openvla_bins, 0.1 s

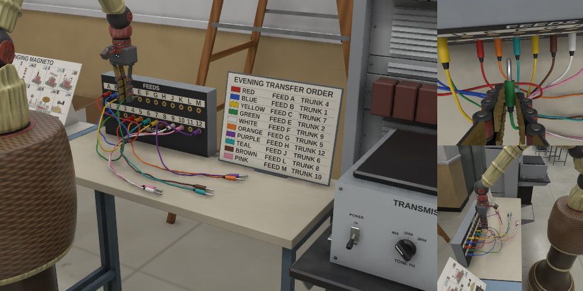R -322 -172 2080, 3 92 38, 83 19 -53, 12. Base. Camera 803, -1 -93 -36

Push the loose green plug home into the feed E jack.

127 131 136 128 128 128 1 128 128 128
